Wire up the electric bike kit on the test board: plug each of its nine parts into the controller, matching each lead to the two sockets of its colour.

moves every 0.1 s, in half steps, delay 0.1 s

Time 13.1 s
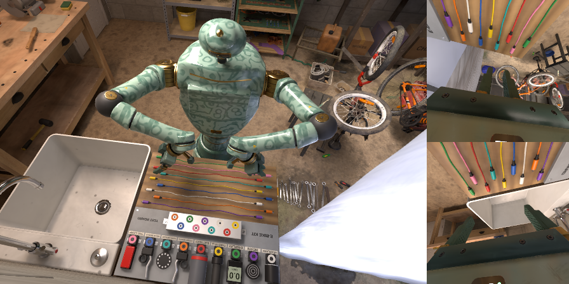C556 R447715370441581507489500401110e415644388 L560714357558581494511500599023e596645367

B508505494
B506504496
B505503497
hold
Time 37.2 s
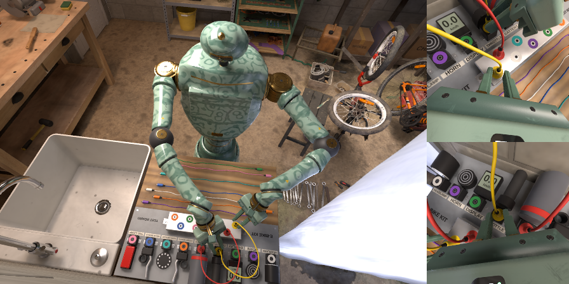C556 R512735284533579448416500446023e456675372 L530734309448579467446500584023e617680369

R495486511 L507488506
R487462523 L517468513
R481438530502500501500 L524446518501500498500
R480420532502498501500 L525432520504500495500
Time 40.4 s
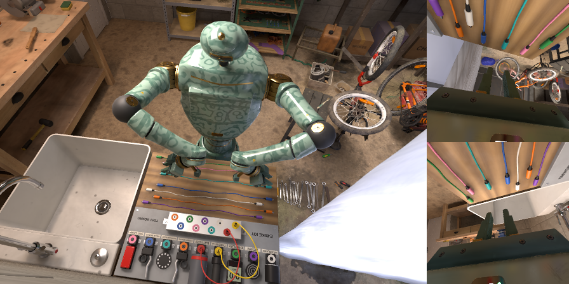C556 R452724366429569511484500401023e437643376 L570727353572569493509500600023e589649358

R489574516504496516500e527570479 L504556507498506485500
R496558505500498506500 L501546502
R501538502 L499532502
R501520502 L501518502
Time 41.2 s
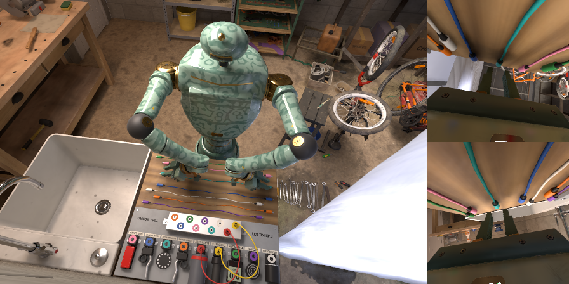C556 R450741369422562510487500401023e441656373 L571741355578562490512500599023e583659356

R495510503500498500500 L506508502500502500500
R489520503 L513518500
R489520503 L513520500e512524502
R493518502 L508516500
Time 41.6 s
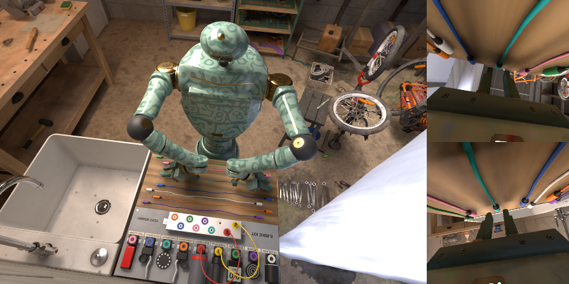C556 R448744369422561510488500401023e440658373 L573743354578562490513500599023e584661356

R497514503 L504512501
R499508502 L502508501
R500502500 L500504500
hold
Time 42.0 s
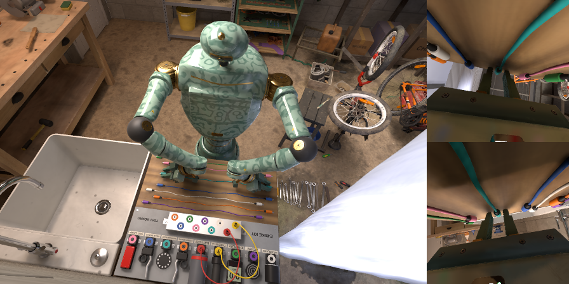C556 R448746369422561510488500401023e440661373 L574746354578562490513500599023e585664356

hold
R500500500500500500477 L499498502498500499477
hold
hold
L500500500
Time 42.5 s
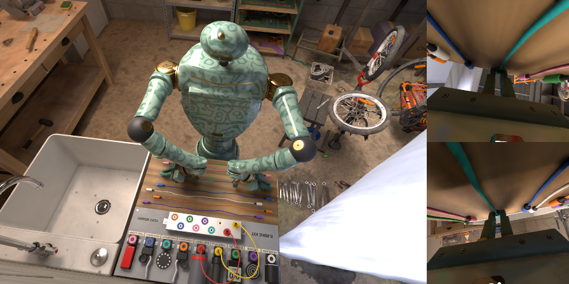C556 R448746369422561510488500401011e440661373 L574746354578561489513501599012e585664356

R501496502 L500496500
R502478501499502498500 L498476499501498502500
R503458497498504493500 L494454498502496509500
R502444492498508485500 L489436497501490517500
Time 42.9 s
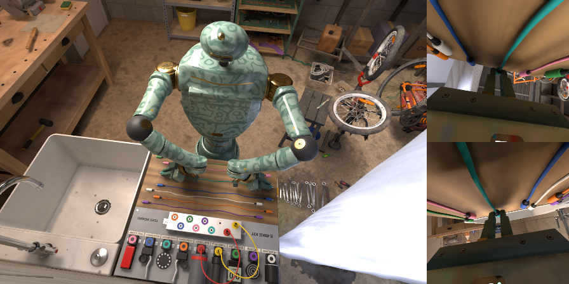C556 R448743369423563510487500401011e439659373 L573742354577563490512500599011e585662356

R503436489498514479500e448450522 L486426492503486526500e556446517
R503440484495518475500e442458526 L486430490502484530500e566456522
R503448482493518475500e444468527 L487436488501482532500
R501454477493518475500e450474527 L482442482499480531500
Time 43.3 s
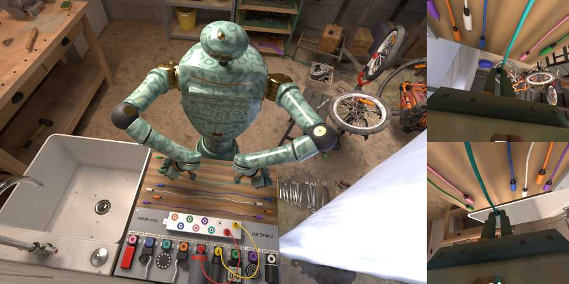C556 R449730366436575515476500403011e429648377 L570727352563577499501501600011e597650360

R497458468493520475500 L480444477499478531500
R495460461492522477500 L477446472498476529500
R494464457492524479500 L474450467496476526500
R491464453490524478500 L472452462494474525500
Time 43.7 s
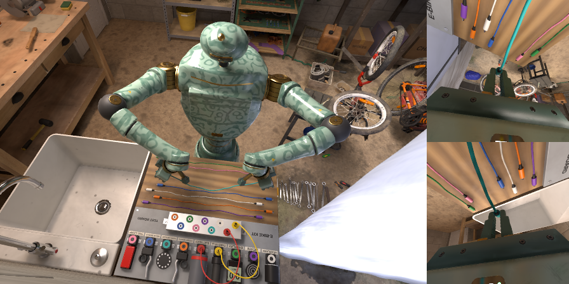C556 R448720357456588520458500409011e417643384 L565714345541591508482500598011e608644365

R488466448489524480500 L469454457493472525500
R487468446489524482500 L468454455491472522500
R487468444486524483500 L468456453491472522500
R488468442486526483500 L467458450489472522500
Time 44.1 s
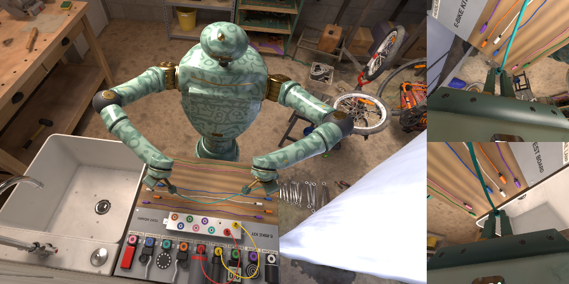C556 R445713346472594520444500417011e413642387 L558705337524597510463500593011e608641366

R487470440486526483500 L465458450488470519500
R487472438486524485500 L463460449488470519500
R490472436484524485500 L462460447488472519500
R494472436482524484500 L461462449486472519500
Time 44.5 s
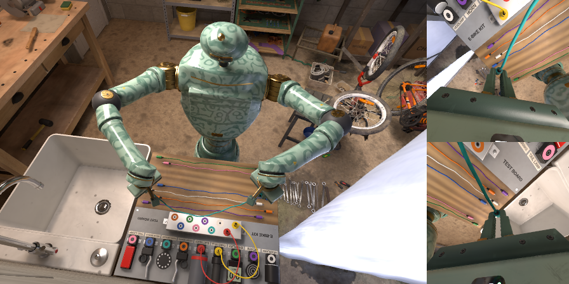C556 R442706330489599513427501432011e413643387 L549695323506600504441500581011e604639365

R497472432479522485500 L457462449484470518500
R502474432477518485500 L452462450480472517500
R509474429475514484500 L447464453478476518500
R517478430474510484500 L436470462475480520500
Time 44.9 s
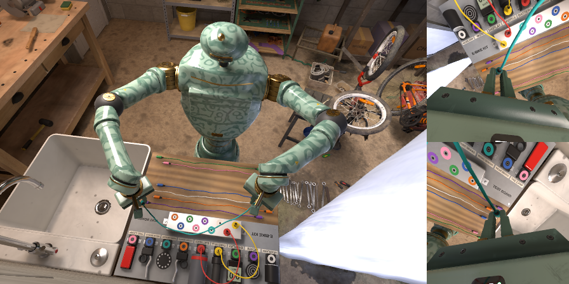C556 R442700315503600497418501443011e416645385 L538686312492599491425500566011e598637364

R526482433472504483500 L427478472473486521500
R537488440472496481500 L417488484472492523500
R545494447472490481500 L409498491470498522500
R550502452472486481500 L408514493468502522500
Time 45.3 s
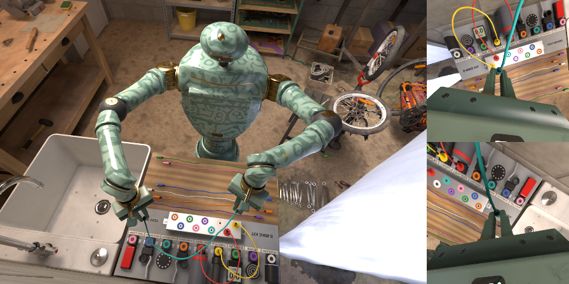C556 R448697303515597480418501443011e417647383 L523683308479594473420500560011e595637363

R549512456474484482500 L416532496471502521500
R545528461477486480500 L441564495478502516500
R541546466477488480500e495544496 L466592494486502512500
R532568476478490483500e486552504 L483608495489500509500
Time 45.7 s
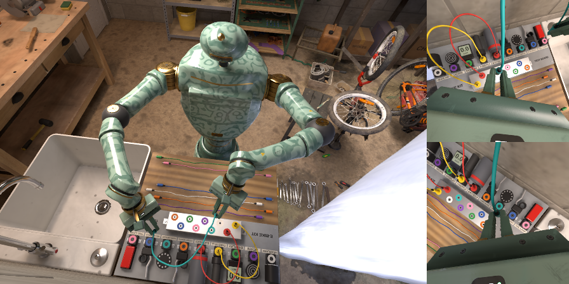C556 R458703292533587464425501434011e418657381 L507696305466583456420500561011e592647359

R518584489483494487500e483560507 L492608498492500506500
R509592498486496490500e483562509 L496606499495502503500
R506586502490498491500 L497598497495502503500
R503568503 L498580499
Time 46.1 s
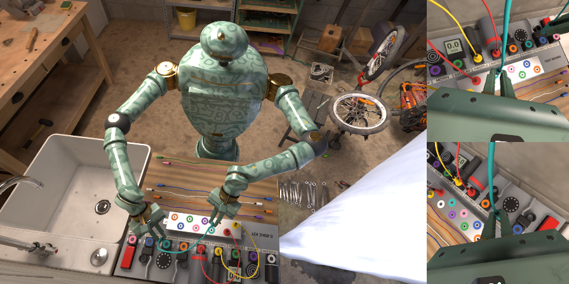C556 R460720290540581456426500432011e415667382 L505717304464580453421500561011e592657357

R501548502497500497500 L499556502498500501500
R501532502 L499534502
R501516502 L499518502
R501506502 L501508502
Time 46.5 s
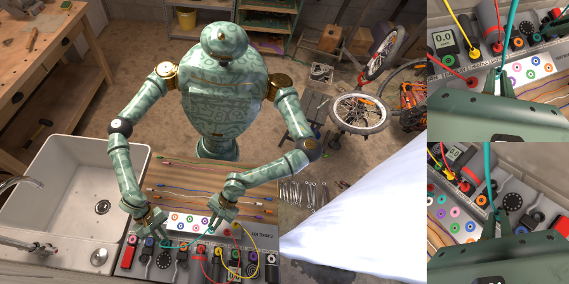C556 R461730290542579455426500432011e415675383 L505728304463579451421500561011e591666357

hold
hold
hold
hold
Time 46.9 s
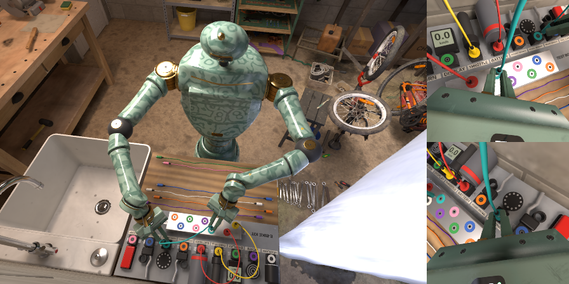C556 R461730290542579455426500432011e415675383 L505729304463579451421500561011e591666357

hold
hold
hold
hold
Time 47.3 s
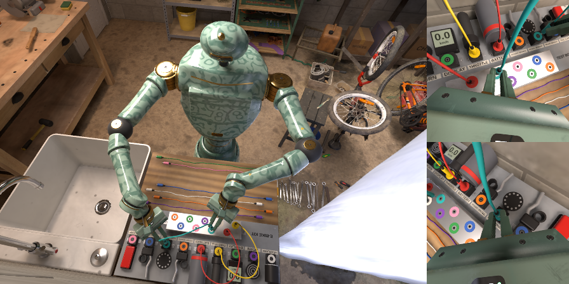C556 R461730290542579455426500432011e415675383 L505729304463579451421500561011e591666357

hold
hold
hold
R501504498 L499506502
R501508496 L499514502e496502499
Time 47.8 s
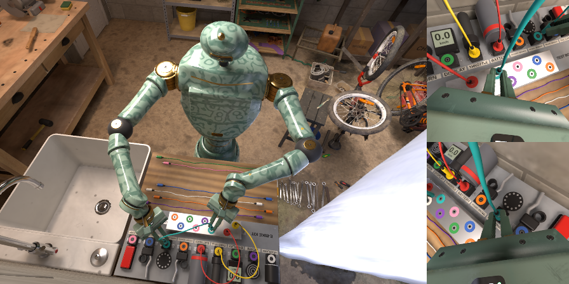C556 R461730290542579455426500432011e415675383 L505729304463579451421500561011e591666357

R501510498 L499514502
R500508500 L499508502
R499506502 L499508502
R499510502 L500512500
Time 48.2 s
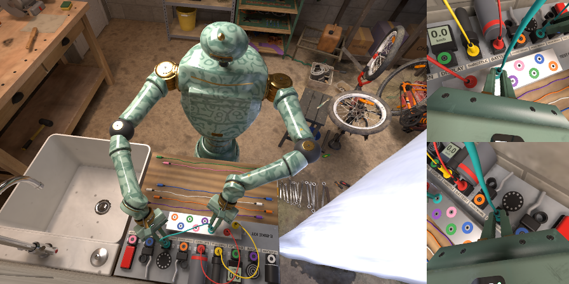C556 R461733290542579455426500432011e416676383 L505732304463579451421500561011e590667357

R500518500 L500520500
R500524500 L501526502
R500534500 L499536502
R500540500 L499538502
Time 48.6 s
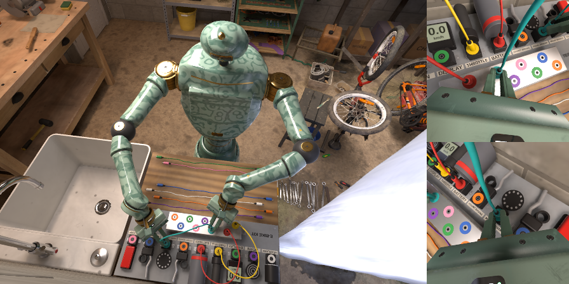C556 R461735290542578454426500433011e417678383 L505735304462578450420500561012e590670357

R500534500 L499536502
R500530500 L500534500
R500514500 L499516502
R500498500 L499500502
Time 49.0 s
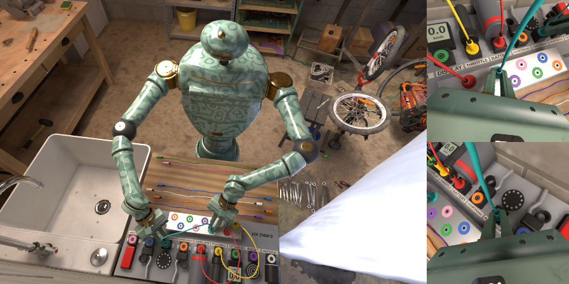C556 R461736290543577453426500433011e417680383 L505735304461577449420500560011e590671357

R499494502e501484498 L499496502
R499492502
L499496502
hold
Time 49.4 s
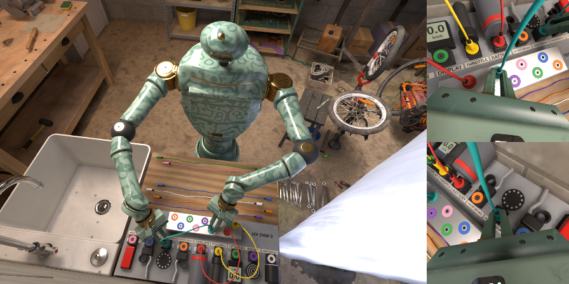C556 R461736290542579455426500432011e417678383 L505735304463579451421500561011e590670357

hold
hold
hold
hold
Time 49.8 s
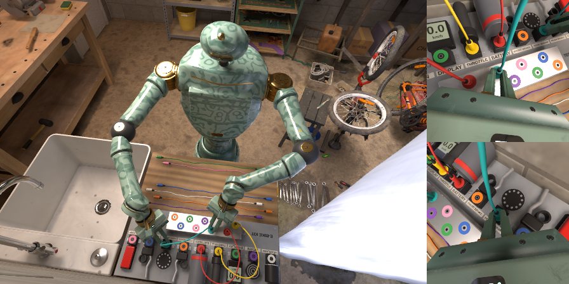C556 R461736290542579455426500432011e417677383 L505735304463579452421500561011e590669357

hold
hold
hold
hold
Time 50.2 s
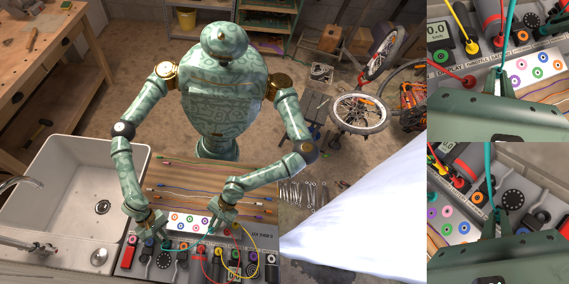C556 R461736290542579455426501432011e417677383 L505735304463579452421500561011e590669357

hold
hold
hold
hold
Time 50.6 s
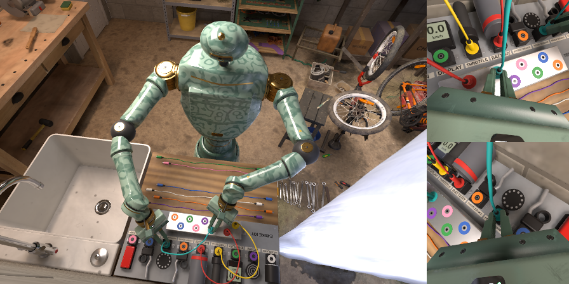C556 R461736290542579455426501432011e417677383 L505735304463579452421500561011e590669357

R499494502498500499512 L499496502498500501512
hold
L501500502500500500500
R495492509 L506488508
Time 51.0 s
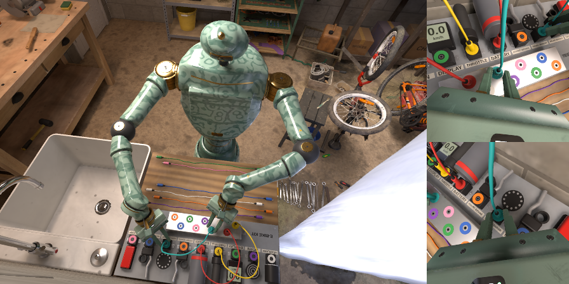C556 R461735290542579455426500432023e417677383 L505734304462579451421500561023e590669357

R487474517 L513466519
R480450523501500502500 L520440525
R479432527507500506500 L521420527501500498500e531444507
R484428525512496510500 L519408520506508495500
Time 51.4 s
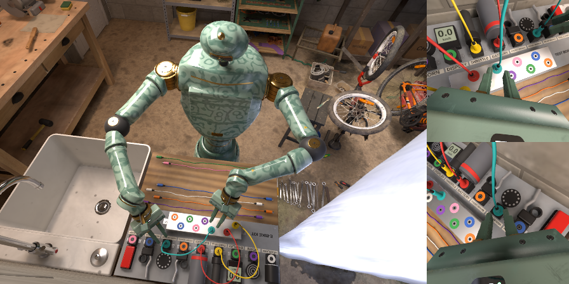C556 R458727293541580455426500432023e412674385 L508725308463579451421500561023e594665358

R490430518516490515500 L516402511511520493500
R495436511519486520500 L513402504514526489500
R498440508521484521500 L512402502515528486500
R497442511519482520500 L513402504516528482500
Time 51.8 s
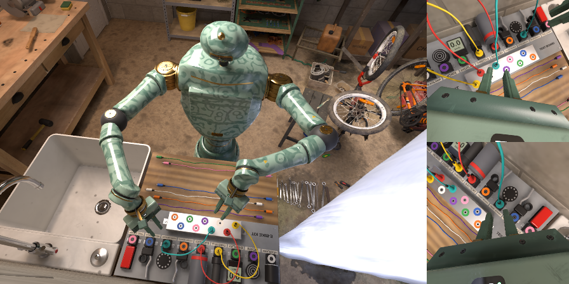C556 R456710297532590471433500426023e416660382 L512701310462586465433500574023e598648360

R495446515516482522500 L517404507516528480500
R493450523516484522500 L528412511516526480500
R492456533518486524500e529458494 L544422513517524478500
R491470543517486526500e516458501 L559444518516522475500
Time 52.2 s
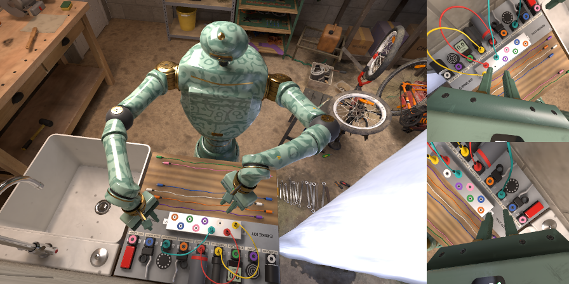C556 R454701301522596484442500418023e422654379 L517684312469593480447500585023e595641361

R489484551515486525500e501470504 L571470521514522473500
R488496553516486524500 L577496523514522473500
R487508550516488524500 L573520520513520470500
R488516547515488525500 L568536518511518470500
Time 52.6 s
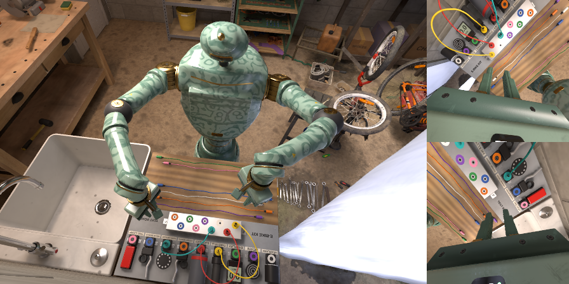C556 R452698311504600497451500413023e423647380 L532679316486599494462500592023e596635364

R490524547515488527500 L559546518511518470500
R491528543513488527500 L554552514510518467500
R492532541513488527500 L548554514510516467500
R493534538513488527500 L542556513507516469500
